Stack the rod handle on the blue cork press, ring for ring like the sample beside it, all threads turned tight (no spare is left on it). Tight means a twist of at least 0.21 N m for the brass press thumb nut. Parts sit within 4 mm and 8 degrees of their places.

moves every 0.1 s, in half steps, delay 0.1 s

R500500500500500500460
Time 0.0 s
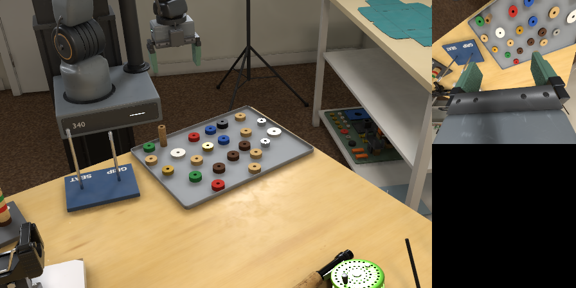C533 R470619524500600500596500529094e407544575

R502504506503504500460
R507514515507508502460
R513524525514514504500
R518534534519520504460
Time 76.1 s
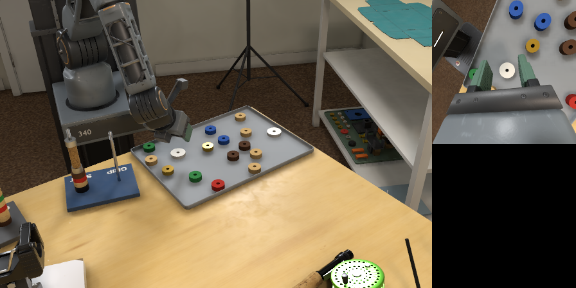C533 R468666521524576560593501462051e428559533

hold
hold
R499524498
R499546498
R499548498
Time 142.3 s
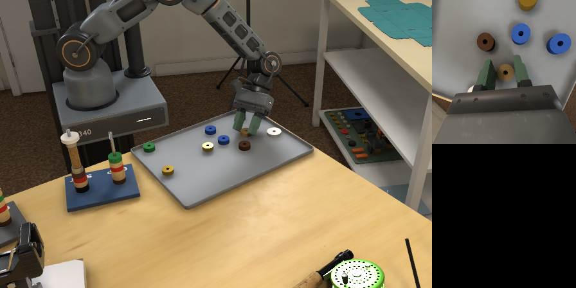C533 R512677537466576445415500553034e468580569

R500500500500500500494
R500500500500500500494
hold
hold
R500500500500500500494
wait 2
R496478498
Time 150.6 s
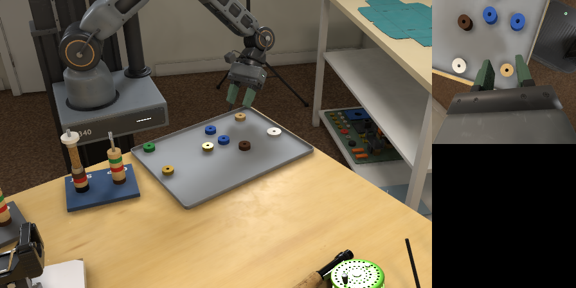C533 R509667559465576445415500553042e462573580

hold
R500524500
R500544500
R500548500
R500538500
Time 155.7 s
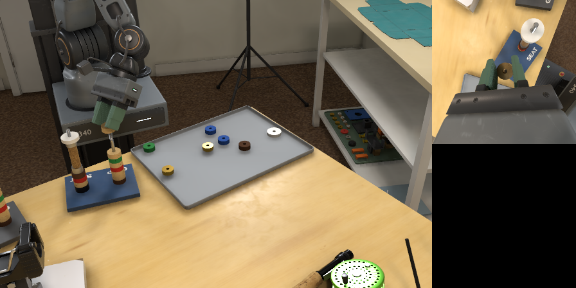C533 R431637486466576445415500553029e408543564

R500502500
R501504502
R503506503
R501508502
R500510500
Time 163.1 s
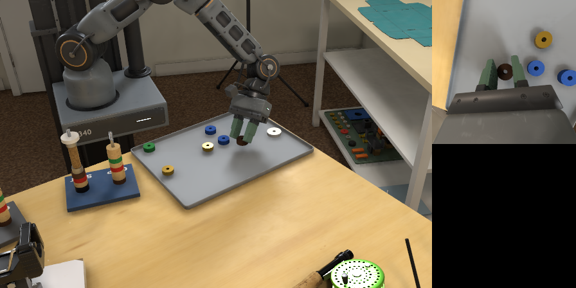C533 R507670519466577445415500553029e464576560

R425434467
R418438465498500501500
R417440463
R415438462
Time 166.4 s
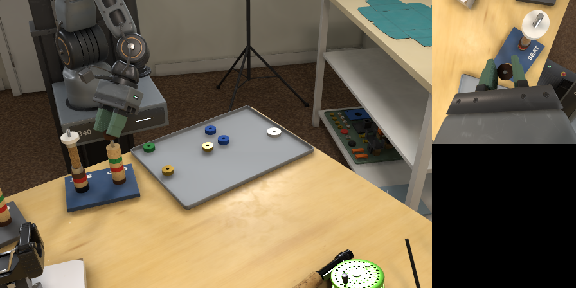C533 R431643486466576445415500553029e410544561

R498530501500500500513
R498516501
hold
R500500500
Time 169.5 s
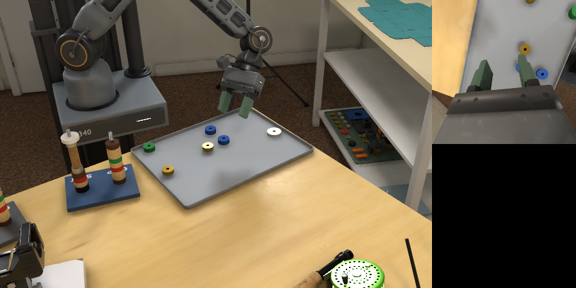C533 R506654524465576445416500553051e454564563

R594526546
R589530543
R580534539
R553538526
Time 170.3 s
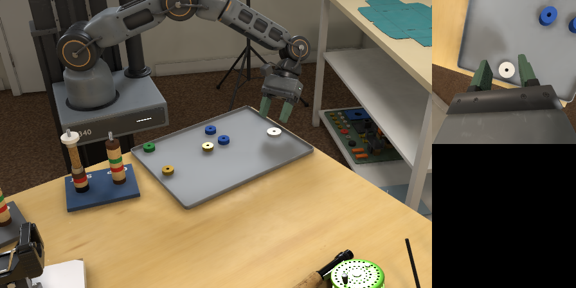C533 R531667536465576445415500553051e473590569

hold
R500522500
R502544499
R502550499
R500538500
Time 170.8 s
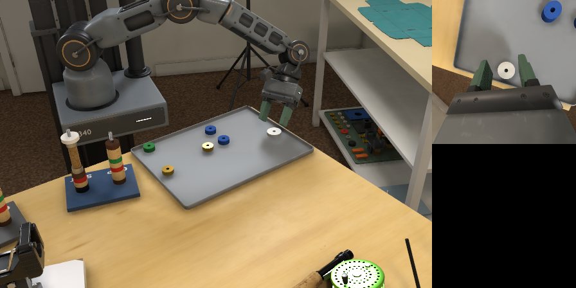C533 R532671536465576445415500553051e474593569

R500522500
R500508500
hold
R499498498500500500494
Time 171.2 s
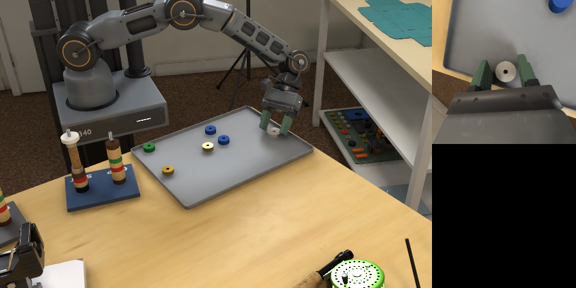C533 R532677536465576445415500553051e475596569

hold
hold
hold
R500500500500500500494
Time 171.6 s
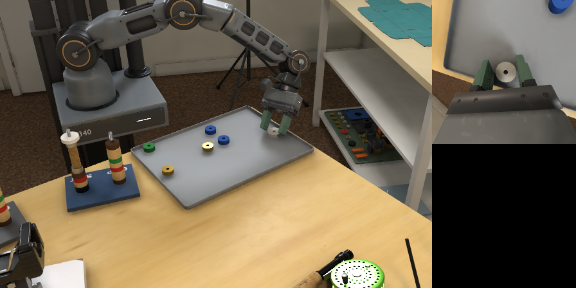C533 R532677536465576445415500553045e475596568

hold
R498500501500500500494
hold
R500500500502500499494
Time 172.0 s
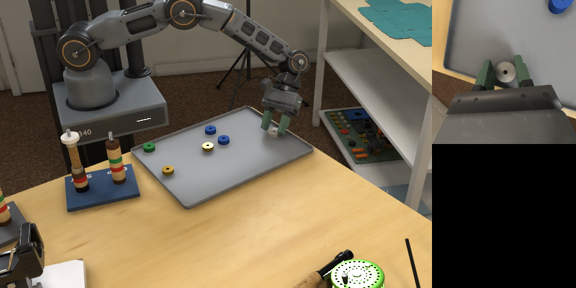C533 R531677536465576445415500553039e475596568

hold
R500500500500500500500
hold
hold
R495478497
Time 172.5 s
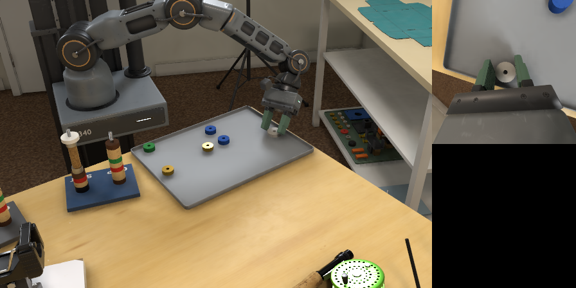C533 R532677536466576445415500553039e475596568

R485456492
R459442480
R435442466
R418444459
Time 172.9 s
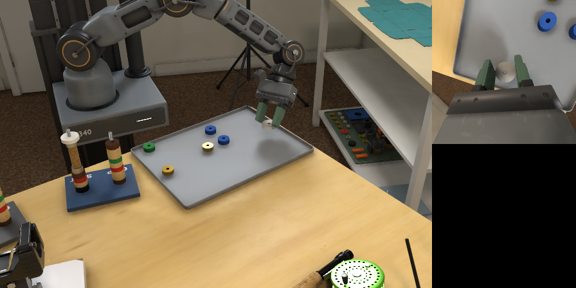C533 R526668533466576445415500553039e472587568

R413446456
R412448454
R413450456
R413450456
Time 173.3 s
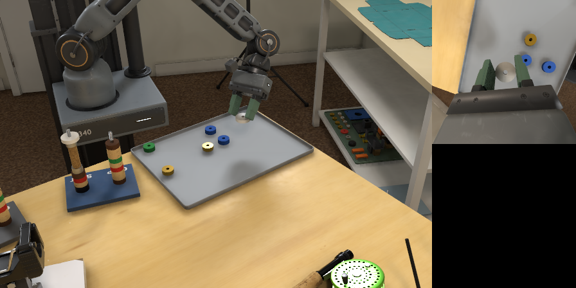C533 R507656524466577445415500553039e458568564

R413450456
R412448454
R413450456
R413450456
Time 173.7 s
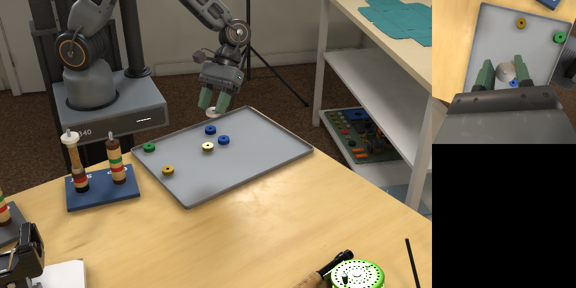C533 R488645514466577445415500553039e443555561

R412452454
R407458452
R406468451
R406478451
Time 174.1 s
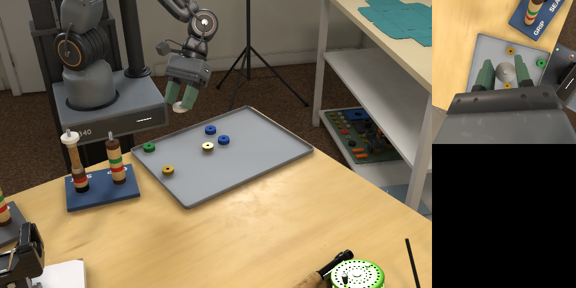C533 R468636505466577446415500553039e425547562

R405486449
R402492449
R403500451
R406504451
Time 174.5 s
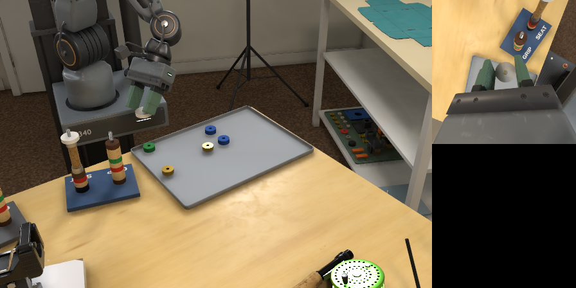C533 R447633494466577446415500553039e412544564

R414504454
R439514468498500501500
R466522482
R489516491
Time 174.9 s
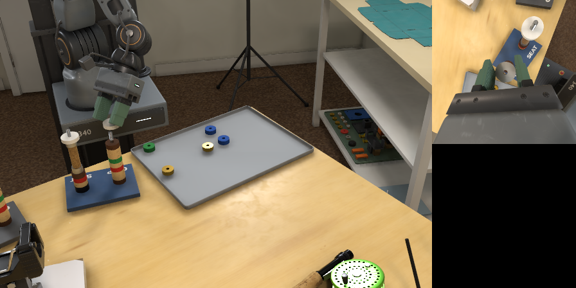C533 R431636486466576445415500553039e407543565

R497506497
hold
hold
R500502500
R500504500
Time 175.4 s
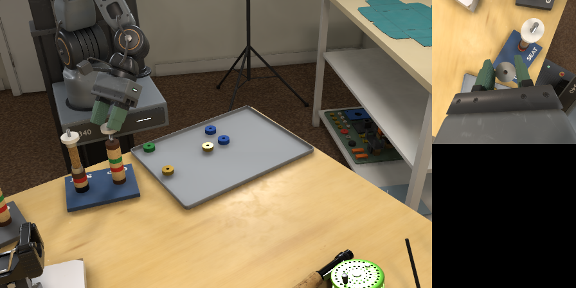C533 R431637486466576445415500553039e408543564

R500508500
R499510498
R499510498
R500510500
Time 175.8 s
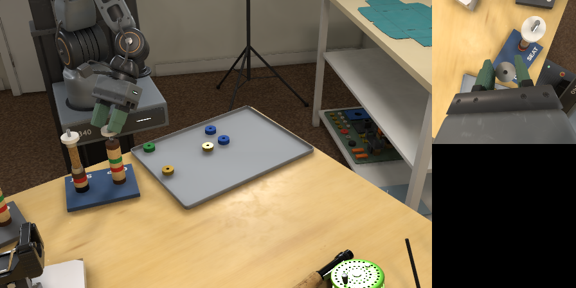C533 R431639486466576445415500553039e409544563

R500508500
hold
hold
hold
R502512499
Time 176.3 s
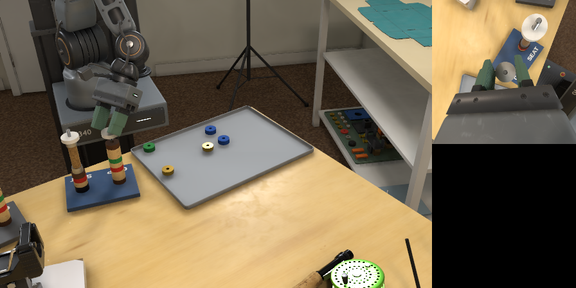C533 R431640486466576445415500553039e409544562

R502524499
R500524500
R500518500500500500511
R500510500
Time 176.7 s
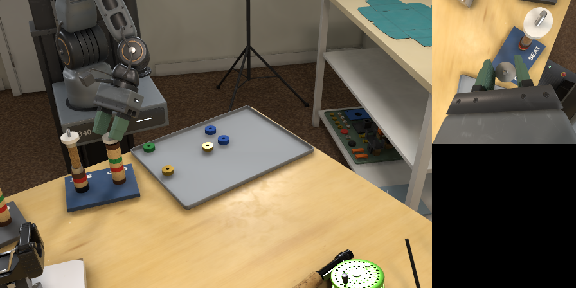C533 R431644486466576445415500553039e411544559

hold
hold
hold
hold
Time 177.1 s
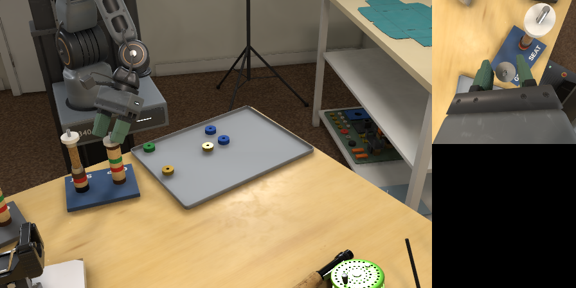C533 R431645486466576445415500553049e412545558

hold
hold
R501482502
R505462503503500497494
R522450513510502494500
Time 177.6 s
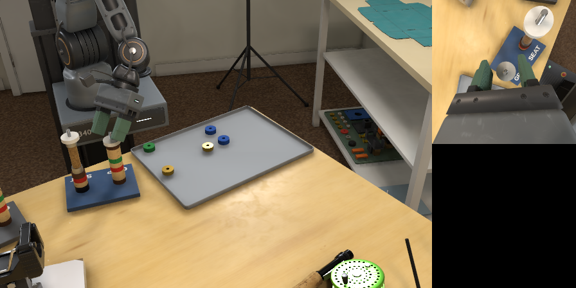C533 R431643486466577446415500553050e411544559

R541454523518504490500
R556478532524504485500
R561506535529502481500
R564532538529504481497
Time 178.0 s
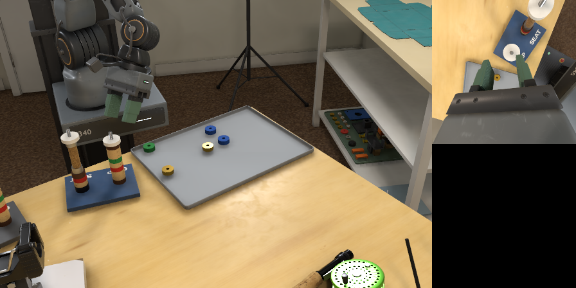C533 R440636491472586458417500555044e408543565

R564548538529504481500
R565562537529504481500
R565570537529504478500
R565574537527504480500
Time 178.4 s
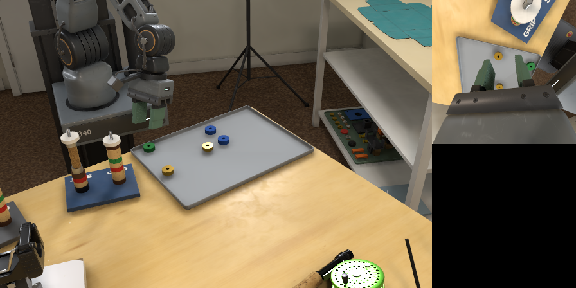C533 R454646499484596477418500557041e414545559

R561576535527504480500
R556574532524504482500
R546570527520504486500
R527558516514502491500
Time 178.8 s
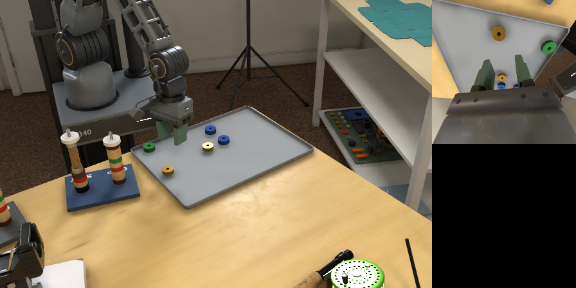C533 R467662506497600496420500560041e425550550

R511546507506500495500
R501524502
R500508500
hold
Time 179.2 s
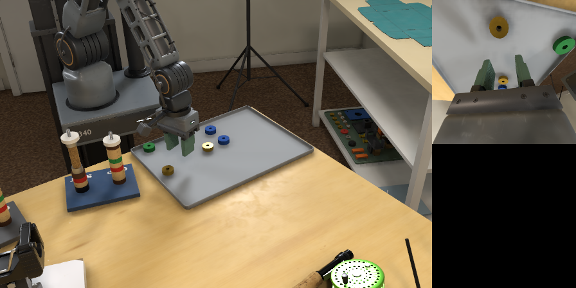C533 R470670508500600500420500560041e430554545

hold
R486510483
R470520465
R464528454
R465530456
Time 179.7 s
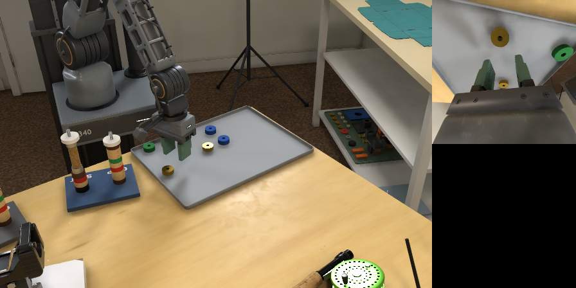C533 R467672504500600500420500560041e430555542

R478534471
R491532486
R497518497
R500506500
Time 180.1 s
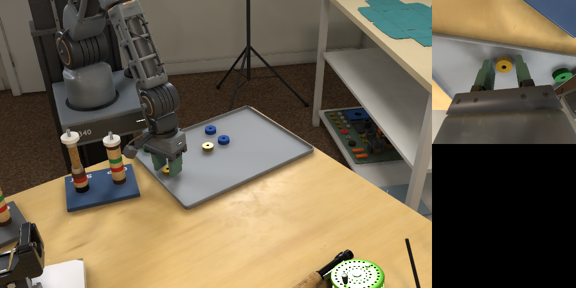C533 R462679498500600500420500560041e431559535

hold
R500500500500500500494
hold
hold
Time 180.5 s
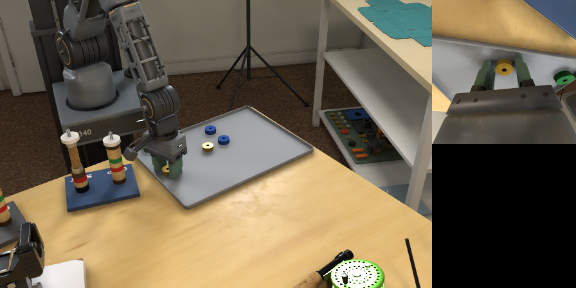C533 R462680498500600500420500560041e432559535

hold
R500500500500500500494
hold
R500500500500500500494
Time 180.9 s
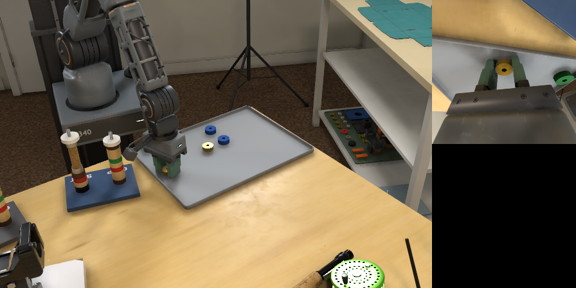C533 R461680498500600500420500560029e432559535

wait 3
R500500500500500500494
hold
hold
R498478501
R496452501
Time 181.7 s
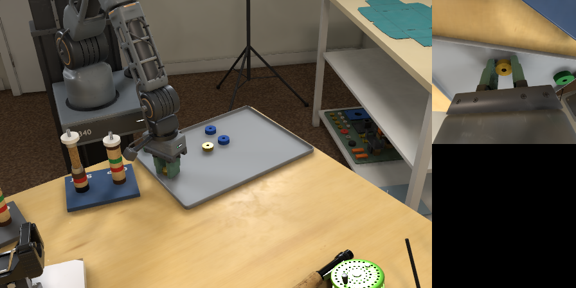C533 R462680498500600500420500560027e432559535

R487426498500498500500
R478410495500494500500
R472400495500492500500
R469398495501492502500
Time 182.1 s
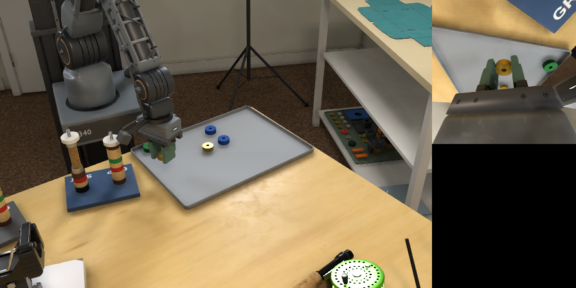C533 R459665497500600500419501558027e424552543

R468400493501492502500
R467402492500492500500
R458404491500490500500
R447412490501486502500
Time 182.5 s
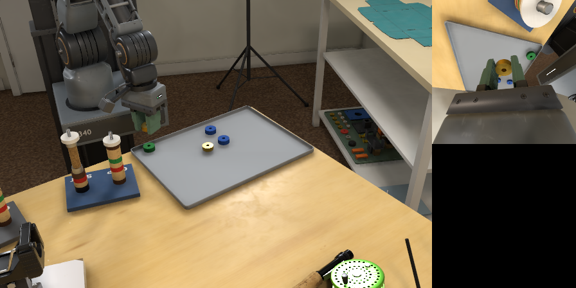C533 R452643496500600500415501553027e413546555

R430430486501482502500
R415452480500478500500
R403476478500476500500
R398494479500474500500
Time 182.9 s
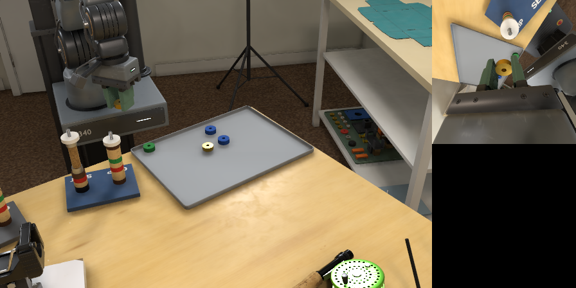C533 R437628493501600500409500542027e405543564

R401502479498474501500
R409508480500478503500
R435518485500484503500
R465526490
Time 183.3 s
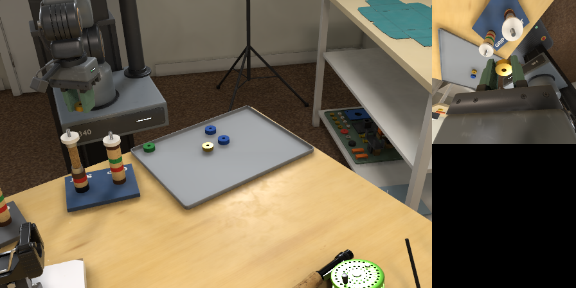C533 R416627489501600500403501525027e402543565

R486520496500496500500
R497508500500498500500
R500500500
hold
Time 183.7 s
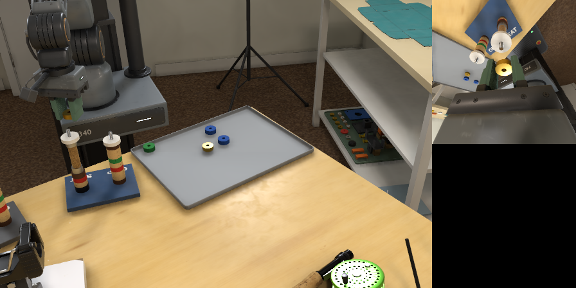C533 R412631488500600500402500521027e402543563

R499500496
R497502484
R494504471
R494510471
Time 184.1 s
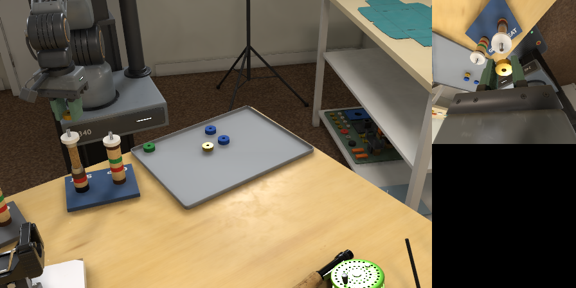C533 R412631486500600500402500521027e402543562

R496512480
R499508490
hold
R500500500
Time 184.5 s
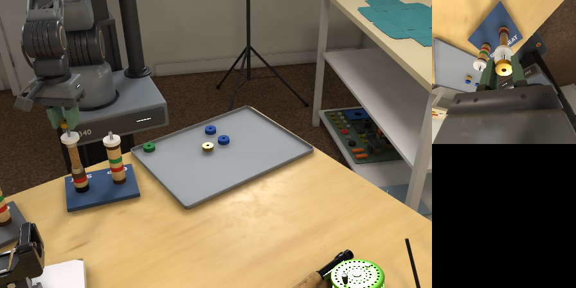C533 R411633482500600500402500521027e403544557

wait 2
R500502500
R500504500
R500508500
R500510500
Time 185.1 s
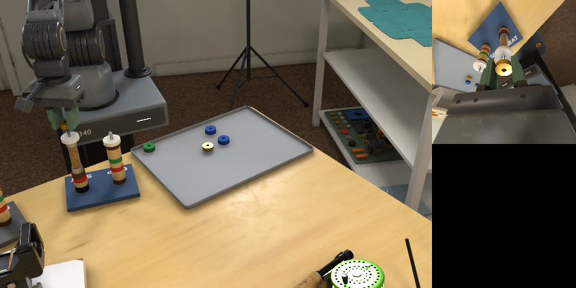C533 R411633482500600500402500521027e403544557

R500510500
R500510500
R500510500
R500510500
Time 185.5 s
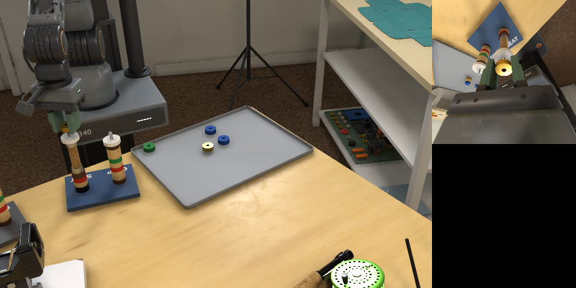C533 R411636482500600500402500521027e403544556

R500508500
R500508500
R500506500
R500506500
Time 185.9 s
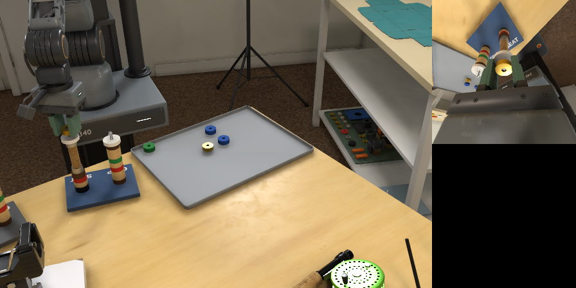C533 R411638482500600500402500521027e403545555

R499504498
R499506498
R500500500
hold
hold
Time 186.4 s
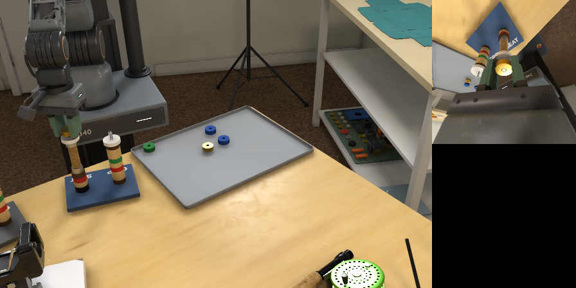C533 R411638482500600500402500521027e403545555

hold
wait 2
R499500498500544500500
R499500498500590500500
R499500498500608500500
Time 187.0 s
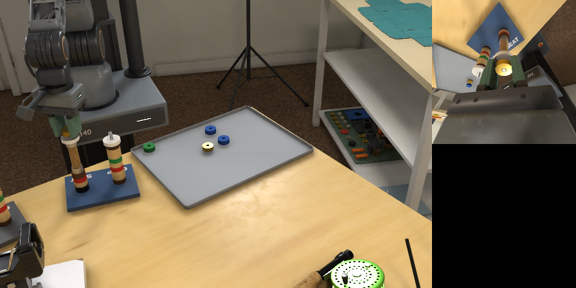C533 R411638482500600500406500533027e403545554

R499500498500608500500
R499500498500608500500
R499500498500608500500
R499500498500608500500
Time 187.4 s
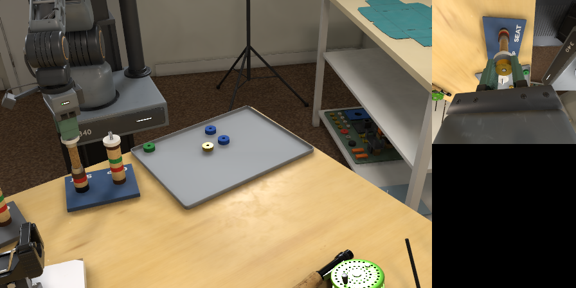C533 R411638482500600500458500591027e403545555

R499500498500608500500
R499500498500608500500
R499500498500608500500
R499500498500608500500
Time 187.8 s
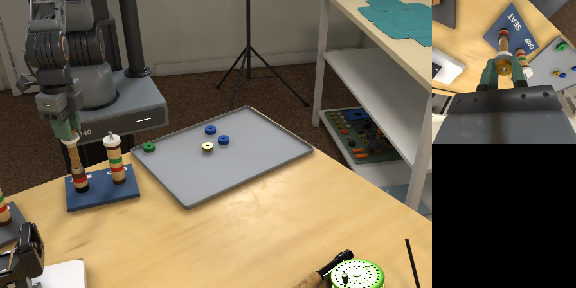C533 R411638482500600500536500593027e403545555

R499500498500608500500
R499500498500608500500
R499500498500610500500
R499500498500610500500
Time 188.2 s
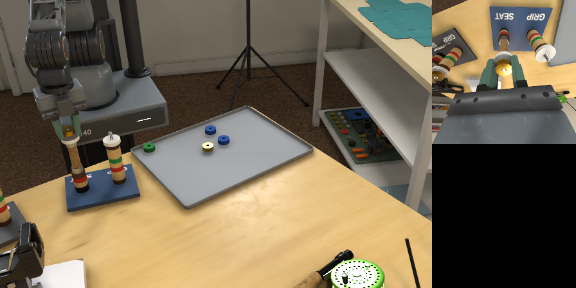C533 R411638482500600500592500538027e403545555

R499500498500608500500
R499500498500608500500
R499500498500608500500
R499500498500608500500
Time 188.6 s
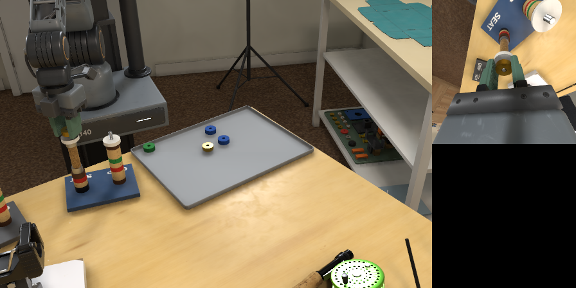C533 R411638482500600500591500459027e403545555

R499500498500608500500
R499500498500608500500
R499500498500608500500
R499500498500608500500
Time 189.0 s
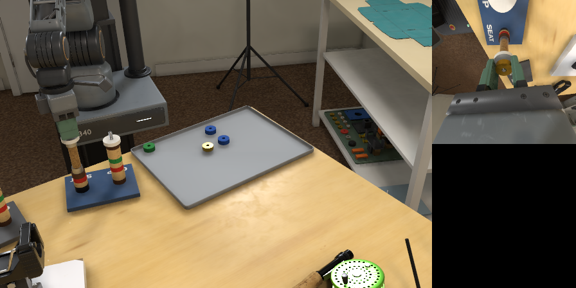C533 R411638482500600500534500406027e403545554

R499500498500608500500
R499500498500610500500
R499500498500610500500
R499500498500608500500
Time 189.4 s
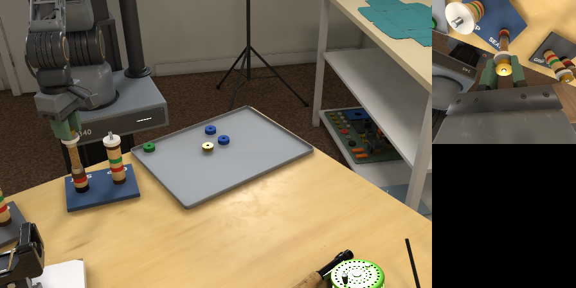C533 R411638482500600500455500411027e403545554

R499500498500600500500
R499500498500564500500
R499500498500524500500
hold
